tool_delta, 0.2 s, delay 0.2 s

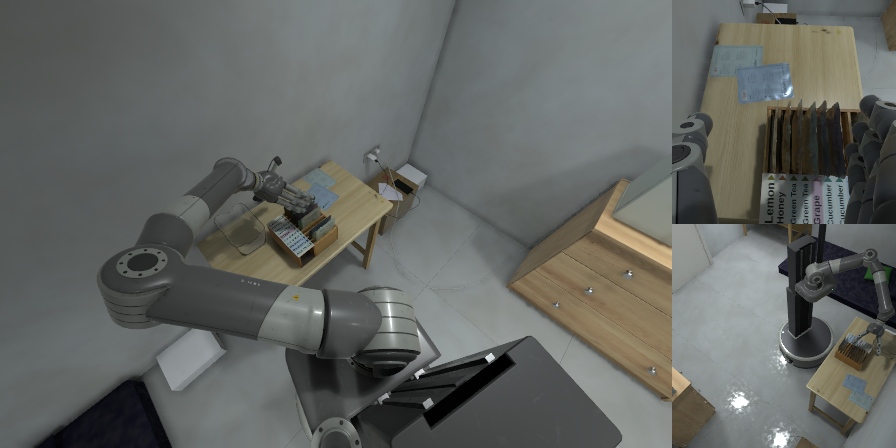R -168 704 649, 48 73 48, 68 3 -73, 151, tips 0 -89 177, 30 86 179, 0 85 179, -30 86 181. Base. Head -28 55. Camera 932, 0 82 57, 100 0 0

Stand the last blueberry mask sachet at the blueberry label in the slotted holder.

R517491516515478478468t500515499i500481500m500482499r500483497 B500500500 E500500
